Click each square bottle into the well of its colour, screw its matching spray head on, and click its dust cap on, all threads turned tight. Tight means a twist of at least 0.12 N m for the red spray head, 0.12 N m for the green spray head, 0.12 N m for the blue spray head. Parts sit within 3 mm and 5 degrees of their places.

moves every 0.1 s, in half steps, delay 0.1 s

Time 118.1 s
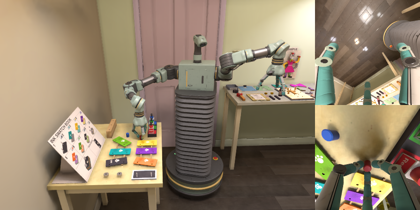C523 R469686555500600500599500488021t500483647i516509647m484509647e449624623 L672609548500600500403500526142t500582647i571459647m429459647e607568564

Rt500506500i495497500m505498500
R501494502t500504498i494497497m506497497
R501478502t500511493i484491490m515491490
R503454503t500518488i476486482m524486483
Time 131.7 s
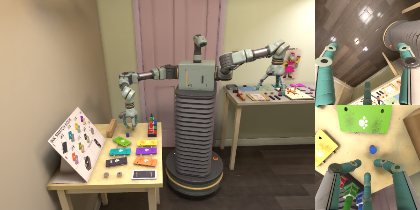C523 R450678567501600501463499593035t500475646i522513646m478512646e441611636 L672609548500600500403500526142t500582647i571459647m429459647e607568564

R463510484
hold
hold
hold
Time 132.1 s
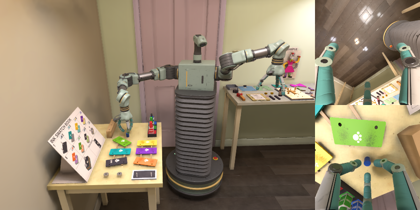C523 R445680565500600500462500592035t500475646i522513646m478512646e441611635 L672609548500600500403500526142t500582647i571459647m429459647e607568564

hold
R504512501t500502499i497498499m503499499
R504526501t500508497i490494496m510494496
R504534501t500503499i496498499m504498499
R501530502t500508497i489494495m510494495
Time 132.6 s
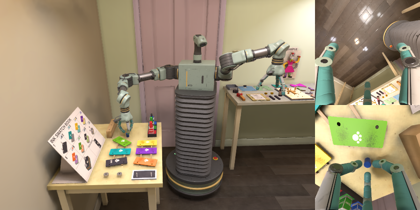C523 R445683564500600500462500592022t500480644i516509644m484509644e441613635 L672609548500600500403500526142t500582647i571459647m429459647e607568564

R501518502t500499501i500500501m499500501
Rt500497502i505503502m495503502
Rt500494503i508505504m493505504
hold
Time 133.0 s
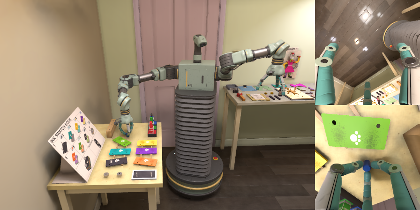C523 R445686565500600500462500592027t500478646i519511646m481511646e442615634 L672609548500600500403500526142t500582647i571459647m429459647e607568564

Rt500499501i502501501m498501501
R502496500t500504500i496498500m503498500
R502496499t500506500i495497500m504497500
Rt500506500i495497500m504497500
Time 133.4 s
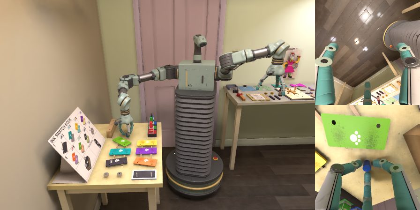C523 R445686564500600500462500592026t500480647i518511647m481511647e442615634 L672609548500600500403500526142t500582647i571459647m429459647e607568564

R502496499t500505500i495497500m504498500
Rt500505500i495497500m505498500
Rt500506500i495497500m505498500
R504492501t500504498i495497497m504497498
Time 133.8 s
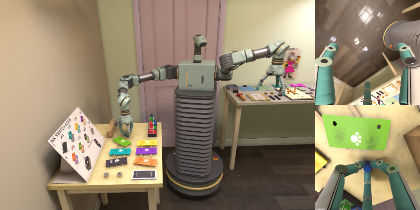C523 R445686564500600500462500592017t500485647i515508648m485509647e442615634 L672609548500600500403500526142t500582647i571459647m429459647e607568564

R503474503t500511494i485492491m514492492
R507448506t500517489i477487483m522486484
R518418517t500520488i475486482m525485482
R537400532t500519489m524486483
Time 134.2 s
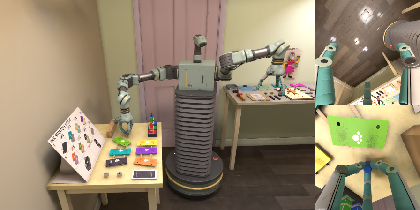C523 R446679565500600500462500592014t500486646i513507646m486508646e441611635 L672609548500600500403500526142t500582647i571459647m429459647e607568564

R557400552i476486484
R574412566
R586430576
R593446582
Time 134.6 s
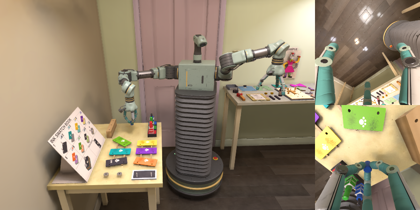C523 R457664574500600499462501592014t500486646i513507646m486508646e438605643 L672609548500600500403500526142t500582647i571459647m429459647e607568564

R597460587
R601472590
R601482590
R599492587
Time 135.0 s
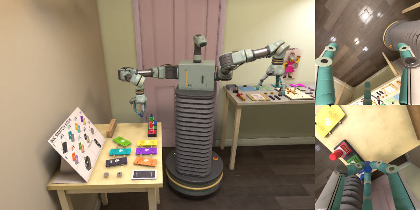C523 R474658589499600499462500592014t500486646i513507646m486508646e437603649 L672609548500600500403500526142t500582647i571459647m429459647e607568564

R586502576
R567508561
R540506537
R520504518
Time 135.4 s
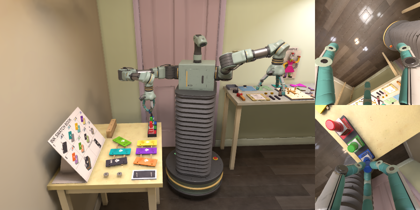C523 R486659600500600500462500592014t500486646i513507646m486508646e436605650 L672609548500600500403500526142t500582647i571459647m429459647e607568564

hold
hold
hold
R502502500t500521487i472485479m527484479
R502508500t500525484i468483475m531482475
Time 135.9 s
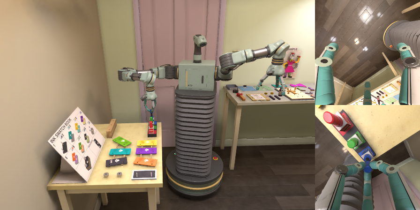C523 R487660600500600500462500592014t500486646i513507646m486508646e436605650 L672609548500600500403500526142t500582647i571459647m429459647e607568564

R502516500i468482474m531481474
R502520500t500525484
R501526502
R501530502
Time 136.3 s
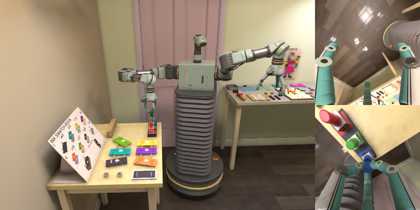C523 R487663600500600500462500592013t500487646i513508646m486508646e436607649 L672609548500600500403500526142t500582647i571459647m429459647e607568564

R499534504
R499534504
R499528504
R499530506
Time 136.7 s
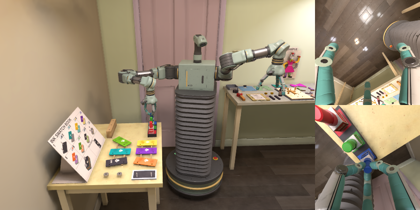C523 R487667600500600499462501592013t500487645i513507645m487508645e436609650 L673609549500600500403500526142t500582647i571459647m429459647e607568564

R499530506
hold
R499516504
R501504504t500526484m531483477
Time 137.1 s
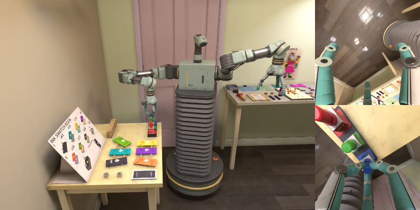C523 R487668600500600499462501592013t500486645i512507645m487507644e436609650 L673609548500600500403500526142t500582647i571459647m429459647e607568564

R501496502
R501490502
hold
Rm532482475
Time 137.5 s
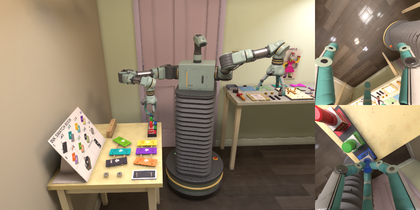C523 R486667600500600500462500592013t500486646i512507645m486508645e436609650 L672609548500600500403500526142t500582647i571459647m429459647e607568564

hold
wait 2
Rt500520488i475486482m525486483
R502492500t500507497i491495496m509495496
R504474501t500499500i501500500m499500500
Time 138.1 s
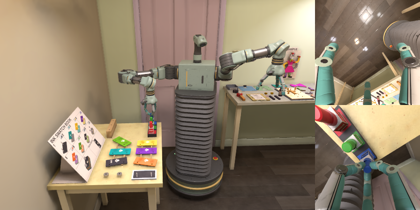C523 R486667600500600500462500592014t500485646i513507646m486508645e436608650 L672609548500600500403500526142t500582647i571459647m429459647e607568564

R506450501t500498500i502501500m499501500
R520418501t500497499i502502499m498501499e507456479
R537400501t500496500i503502500m497502500
R543406501t500487501i511507501m488507501
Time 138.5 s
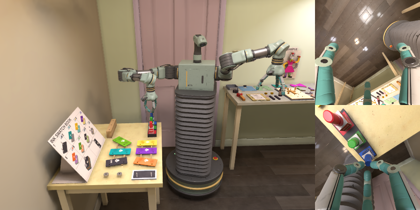C523 R489656600500600499462501592020t500482646i515509646m484509645e437603647 L672609548500600500403500526142t500582647i571459647m429459647e607568564

R539426502t500481501i517510501m483510501
R526454503
Rt500490500
hold
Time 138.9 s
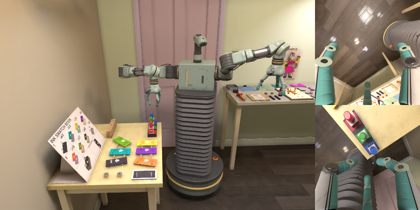C523 R494647600500600500462500592056t500464647i531518647m468518646e439597643 L672609548500600500403500526142t500582647i571459647m429459647e607568564

Ri502501500
hold
hold
hold
